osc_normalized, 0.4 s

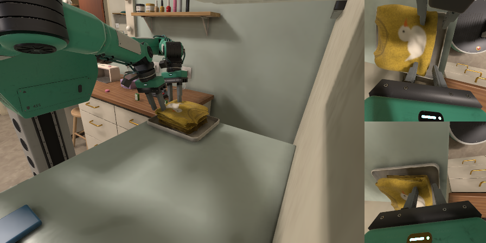R 386 243 73, 21 21 -96, -98 0 -21, 38. L 387 355 74, 22 -21 -95, -97 1 -22, 38. Base. Camera 852 -297 360, -49 75 -44, 83 56 3

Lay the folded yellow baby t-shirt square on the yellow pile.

[-0.008, -0.011, 0.214, -0.004, 0.110, 0.001, 0.20, -0.011, 0.015, 0.211, -0.008, 0.110, 0.001, 0.20, 0.000, 0.000, 0.000]
